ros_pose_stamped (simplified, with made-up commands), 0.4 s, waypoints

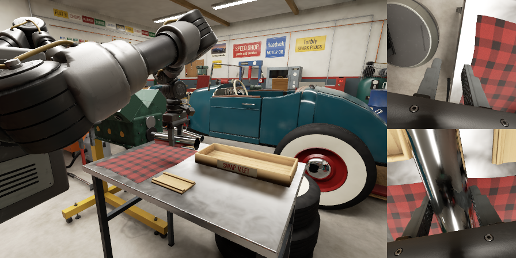R 587 -156 107, 0 0 -100, -100 4 0, 52. L 388 119 120, 0 0 -100, 97 -25 0, 30. Base. Camera -86 -565 357, 87 42 -25, 43 -90 -1
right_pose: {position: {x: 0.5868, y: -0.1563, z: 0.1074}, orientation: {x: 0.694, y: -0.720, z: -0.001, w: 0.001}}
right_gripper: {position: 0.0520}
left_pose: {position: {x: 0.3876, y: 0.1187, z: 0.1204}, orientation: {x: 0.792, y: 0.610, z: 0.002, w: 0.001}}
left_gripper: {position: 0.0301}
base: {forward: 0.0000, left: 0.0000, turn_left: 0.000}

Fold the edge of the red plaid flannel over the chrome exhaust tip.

right_pose: {position: {x: 0.5862, y: -0.1559, z: 0.1086}, orientation: {x: 0.694, y: -0.720, z: 0.000, w: 0.000}}
right_gripper: {position: 0.0420}
left_pose: {position: {x: 0.3863, y: 0.1194, z: 0.1203}, orientation: {x: 0.792, y: 0.610, z: 0.001, w: 0.000}}
base: {forward: 0.0701, left: 0.0025, turn_left: 0.078}
